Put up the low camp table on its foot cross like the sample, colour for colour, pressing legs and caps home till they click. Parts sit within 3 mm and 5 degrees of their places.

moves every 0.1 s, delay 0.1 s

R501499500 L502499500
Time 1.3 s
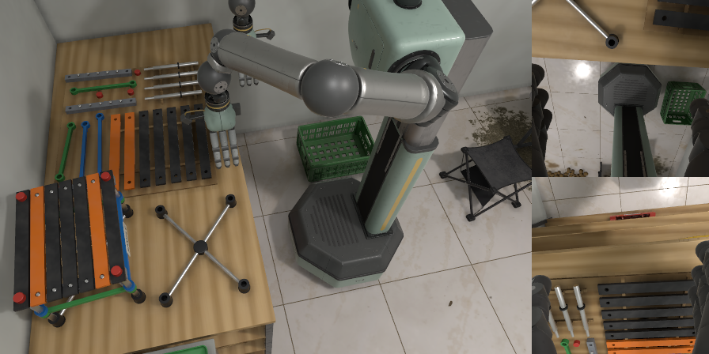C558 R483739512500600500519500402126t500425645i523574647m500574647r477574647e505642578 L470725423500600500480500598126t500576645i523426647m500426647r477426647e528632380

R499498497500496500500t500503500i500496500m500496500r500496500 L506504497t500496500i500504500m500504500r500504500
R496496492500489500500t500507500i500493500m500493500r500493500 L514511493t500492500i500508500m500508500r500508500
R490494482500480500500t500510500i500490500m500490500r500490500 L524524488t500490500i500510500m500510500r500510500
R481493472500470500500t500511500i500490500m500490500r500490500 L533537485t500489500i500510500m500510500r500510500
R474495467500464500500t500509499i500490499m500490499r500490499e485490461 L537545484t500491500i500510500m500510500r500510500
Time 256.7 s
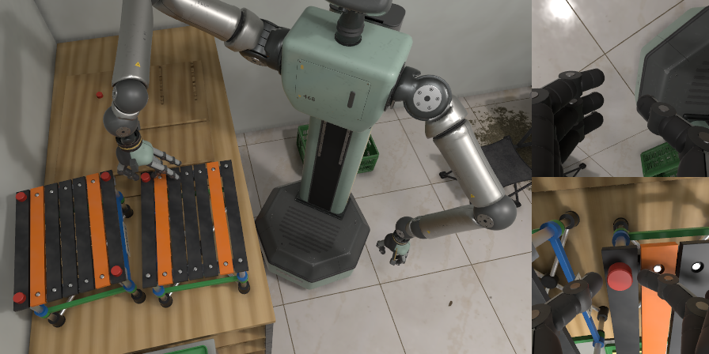C558 R415742408501600499599500516034t500473644i523596635m500525647r477591638e427644479 L620880403500600500410500545030t500525645i523477646m500477646r477477646e649740377

R502486502r500510492
R514491504i500504497m500499500r500507494
R525497505i500504496
R519503504
R508507502i500504496r500503497
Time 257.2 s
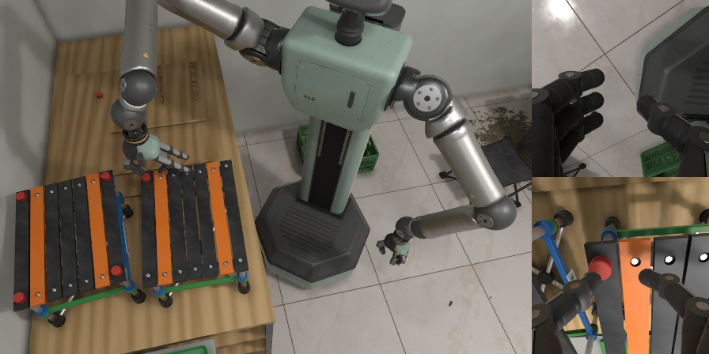C558 R422739409500600499599500516033t500474645i523599633m500525647r477601631e428642481 L620880403500600500410500545030t500525645i523477646m500477646r477477646e649740377

R501510501i500502498
R500511501
R500512502r500503497
R500515502
Rt500498502i500502498
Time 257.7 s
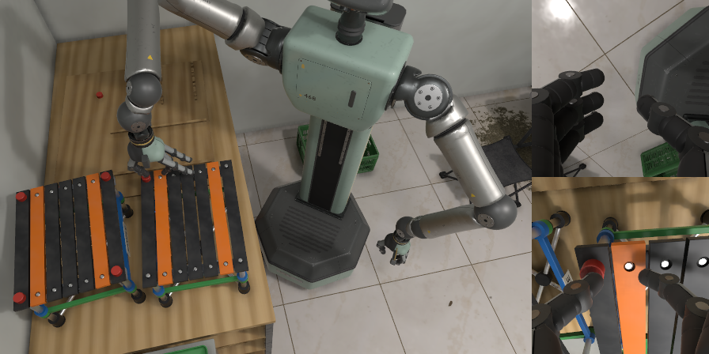C558 R422741409498600498599502516031t500475643i523597634m500524647r477600632e428643480 L621880403500600499410500545030t500525645i523477646m500477646r477477646e649740377

hold
Rt500497503
hold
R500510502t500494504m500503500
R500495501501500498500t500489504m500506500
R498479504500500500500t500487504m500506500
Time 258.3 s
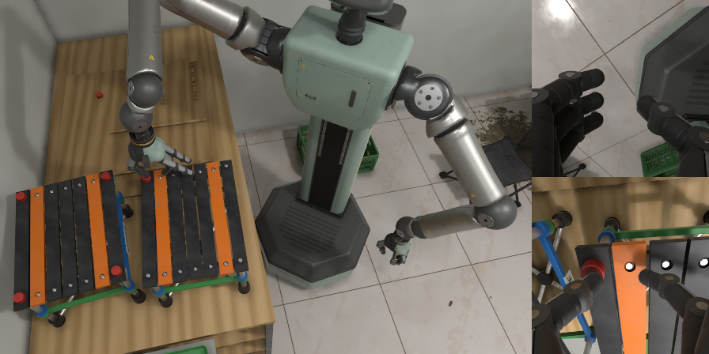C558 R422741409497600499599503516037t500472645i523595635m500527647r477600631e428642480 L620880403500600500410500545030t500525645i523477646m500477646r477477646e649741377

R487475518t500491501
R478483538t500498499
R470499550t500502498
R465510553e494513542
R464516552500501500500e496514539
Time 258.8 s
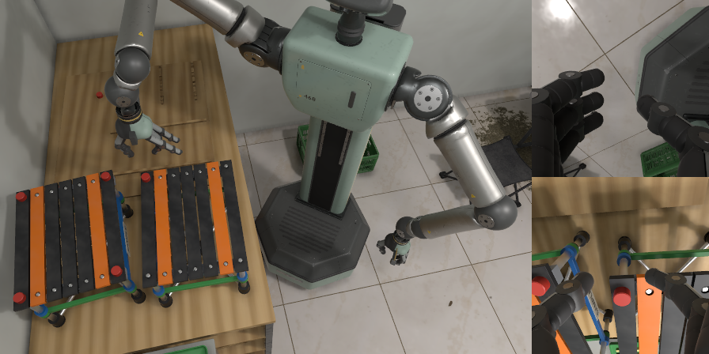C558 R410736428498600497599503516046t500467645i523595635m500531647r477600631e427645500 L620879403500600499410500545030t500525645i523477646m500477646r477477646e649740377

R465517551501504501500e500510536
R466517552501511502500e503508533
R467517552500519502500e503512531
R467518552500525502500e501516530
R465519553500528502500e501516526
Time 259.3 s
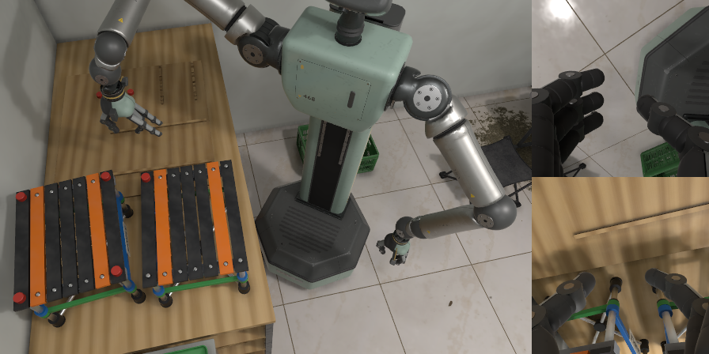C558 R391747455496600498599504491046t500467645i523595635m500531647r477600631e428652519 L620880403500600500410500545030t500525645i523477646m500477646r477477646e649740377

R466519552500529503500e503513523
R467520551499531503500e504511520
R467520551499533504500
R468520551499533504500
R468521551498534503500
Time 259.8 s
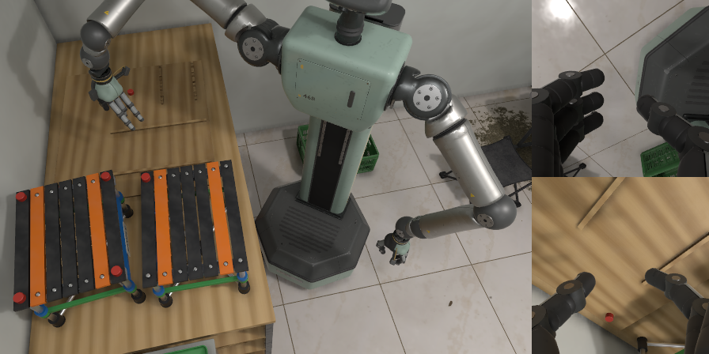C558 R373758482491600500577507437046t500467645i523595635m500531647r477600631e430659530 L620879403500600500410500545030t500525645i523477646m500477646r477477646e649740377

R468521550498535503500
R468522550498536504500
R468522550497536505500
R468523550496537505500
R469522549496537505500
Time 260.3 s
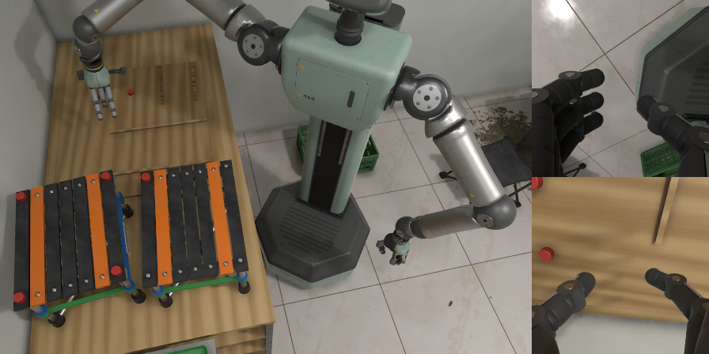C558 R354771509487599502520505402046t500467645i523595635m500531647r477600631e428668534 L620879403500600500410500545030t500525645i523477646m500477646r477477646e649740377

R469524550496539505500
R470524547496536505500
R475521540497524504500
R480516532498511503500
R488510521
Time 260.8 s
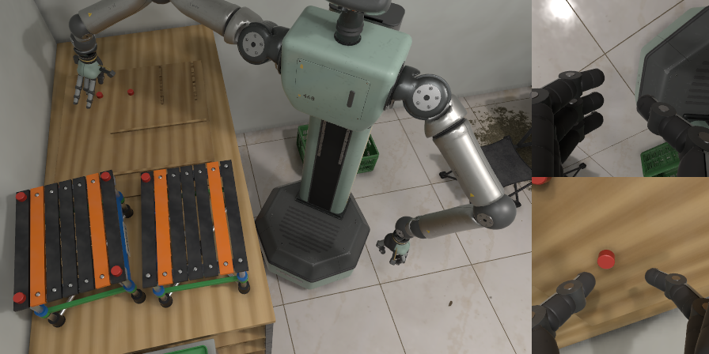C558 R339784532483598504468498405046t500467645i523595635m500531647r477600631e422682531 L620879403500600499410500545030t500525645i523477646m500477646r477477646e649740377

R494506512
R498502506501500500500
R500500502
hold
hold
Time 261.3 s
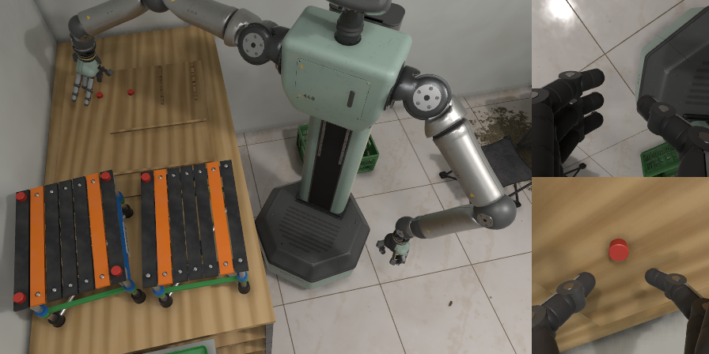C558 R337786535483598505467499406046t500467645i523595635m500531647r477600631e421685529 L620879403500600499410500545030t500525645i523477646m500477646r477477646e649740377

hold
hold
hold
R502498499
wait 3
R501513501t500502500i500507494m500498500r500502498
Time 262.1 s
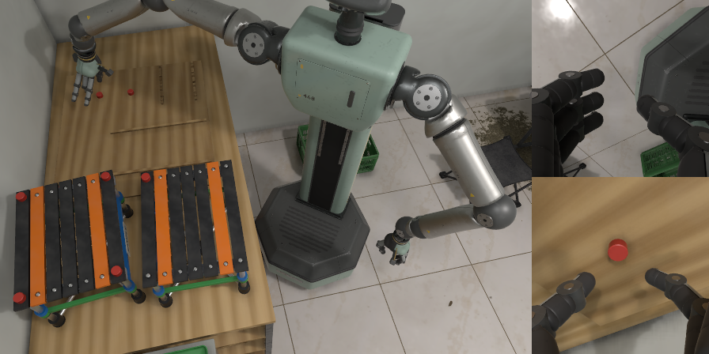C558 R337786535483598505467499406046t500467645i523595635m500531647r477600631e421685530 L620879403500600500410500545030t500525645i523477646m500477646r477477646e649740377

R501525501t500505500m500494500
R500526501i500507494
R500517501t500505500
R502511500t500508498i500502498m500488497r500502498
R502506500t500501500i500502498m500499500r500503497
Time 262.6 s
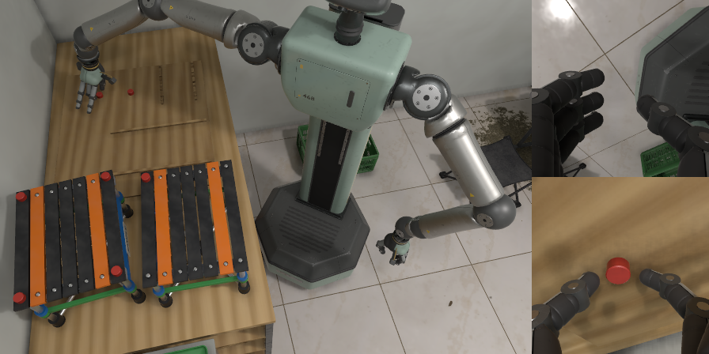C558 R337797535483598505467499406033t500473645i523601631m500524647r477599632e419691527 L620879403500600499410500545030t500525645i523477646m500477646r477477646e649740377

R502503500t500501500i500502498r500504496
Ri500504496r500504496
hold
Rm500502500
Rt500501500i500503498m500499500
R501499500t500505500m500496500
Rt500508500
